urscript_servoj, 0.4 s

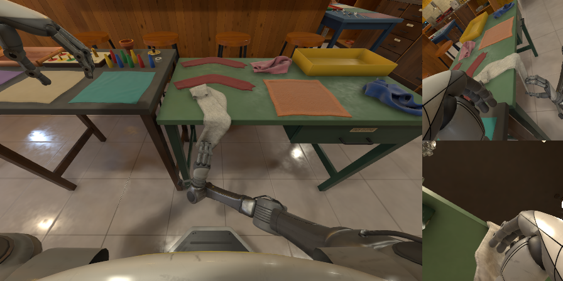R joints 25 1 -65 54 -118 -106 139, 521 42 642, 93 -10 34, -36 -24 90, 66, tips 12 12 134, 25 94 136, 6 95 135, -11 92 131. L joints 47 93 -2 120 126 -84 -7, 461 343 1000, 0 0 -100, -50 87 0, 69, tips 12 -8 134, 25 -94 135, 7 -93 135, -11 -94 131. Torso joints 461. Base. Head 0 50. Camera 130 2 1156, 64 0 -77, 0 -100 0
servoj([0.4380, 0.0213, -1.1308, 0.9378, -2.0634, -1.8555, 2.4264]) # right
rq_move(92) # right
set_thumb([0.012, 0.012, 0.134]) # right
set_index([0.025, 0.094, 0.136]) # right
set_middle([0.006, 0.095, 0.135]) # right
set_ring([-0.011, 0.092, 0.131]) # right
servoj([0.8125, 1.6295, -0.0333, 2.0972, 2.2020, -1.4697, -0.1272]) # left
rq_move(85) # left
set_thumb([0.012, -0.008, 0.134]) # left
set_index([0.025, -0.094, 0.135]) # left
set_middle([0.007, -0.093, 0.135]) # left
set_ring([-0.011, -0.094, 0.131]) # left
set_torso([0.461])
set_base([0.000, 0.000, 0.0000])
set_head([-0.0016, 0.8715])

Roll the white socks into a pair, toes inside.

servoj([0.4374, 0.0224, -1.1313, 0.9396, -2.0639, -1.8560, 2.4255]) # right
rq_move(177) # right
set_thumb([0.014, 0.034, 0.131]) # right
set_index([0.025, 0.078, 0.134]) # right
set_middle([0.006, 0.083, 0.135]) # right
set_ring([-0.011, 0.083, 0.131]) # right
set_thumb([0.011, -0.008, 0.134]) # left
set_ring([-0.011, -0.095, 0.131]) # left
